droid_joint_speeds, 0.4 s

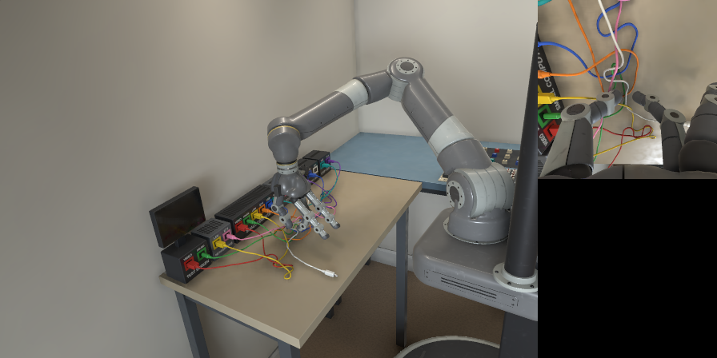R joints 41 54 87 112 -83 89 -143, 515 158 56, 0 0 -100, -100 -3 0, 17, tips 0 -21 176, 30 125 157, 0 19 178, -30 124 157. Torso joints 606. Base. Camera -143 940 653, 63 -67 -40, -76 -64 -13

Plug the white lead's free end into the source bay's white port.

[-0.05, 0.08, -0.08, 0.04, -0.08, -0.07, 0.10, 0.89, 0.000, 0.000, 0.000, 0.000, 0.000, 0.000, 0.000, 0.000, 0.000, 0.000, 0.000, 0.000, 0.002, 0.000, 0.000, 0.000]
